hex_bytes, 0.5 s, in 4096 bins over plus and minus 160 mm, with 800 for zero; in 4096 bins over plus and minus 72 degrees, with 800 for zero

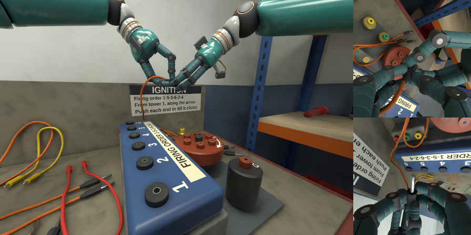R 0 -18 375, -75 65 10, 12 28 -95, 12, tips 0 -15 146, 12 13 147, -12 14 148. L -19 -30 369, 64 76 -1, 71 -61 -35, 3, tips 0 7 142, 12 -15 145, -12 -12 145. Base. Head -4 13. Camera 1072, 0 23 97, 100 0 0

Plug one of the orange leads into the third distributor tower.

800800800800800800C3680077D7F880086880080086A800800800800800800800FFF80080080080080F804800800800800800800800800
